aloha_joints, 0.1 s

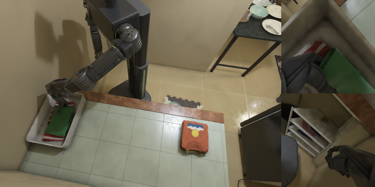R joints -7 40 -69 70 -98 -13 128, 181 -208 643, 0 0 -100, 74 67 0, 0, tips 28 66 79, 24 92 102, 4 34 54, -9 31 50, -19 31 46. L joints 77 8 -119 60 71 -62 -68, 589 123 913, 57 61 -55, 37 40 84, 52, tips 8 10 103, 18 -55 106, 4 -55 105, -10 -62 102, -25 -78 91. Torso joints 876. Base. Camera 395 719 1909, -29 -36 -89, -81 58 2
[1.336, 0.139, -2.081, 1.045, 1.246, -1.087, -1.178, 0.64, 0.008, 0.010, 0.103, 0.018, -0.055, 0.106, 0.004, -0.055, 0.105, -0.010, -0.062, 0.102, -0.025, -0.078, 0.091, -0.120, 0.700, -1.196, 1.222, -1.711, -0.222, 2.235, 0.00, 0.028, 0.066, 0.079, 0.024, 0.092, 0.102, 0.004, 0.034, 0.054, -0.009, 0.031, 0.050, -0.019, 0.031, 0.046, 0.876, 0.000, 0.000, 0.000]

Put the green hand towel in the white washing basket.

[1.336, 0.147, -2.071, 1.047, 1.261, -1.085, -1.195, 0.64, 0.008, 0.009, 0.103, 0.018, -0.055, 0.106, 0.004, -0.055, 0.105, -0.010, -0.062, 0.102, -0.025, -0.078, 0.091, -0.120, 0.700, -1.196, 1.222, -1.711, -0.222, 2.235, 0.00, 0.027, 0.066, 0.079, 0.024, 0.092, 0.102, 0.004, 0.034, 0.054, -0.009, 0.031, 0.050, -0.019, 0.031, 0.046, 0.876, 0.000, 0.000, 0.000]
